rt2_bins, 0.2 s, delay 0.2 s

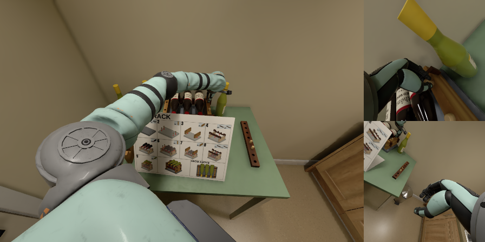R 344 -257 352, 0 0 -100, 92 38 0, 26, tips 12 20 105, 20 59 105, 6 59 105. L 652 370 132, -7 7 -99, -78 -63 1, 3, tips 13 -30 104, 20 -46 105, 5 -47 105. Base. Head 42 46. Camera 66 53 640, 50 46 -73, 67 -75 -2

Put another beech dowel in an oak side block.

0 128 128 128 128 128 128 172 128 128 128 128 128 128 128 128 128 128 128 124 128 128 128 255 128 129 129 128 128 128 128 128 128 128 128 128 128 128
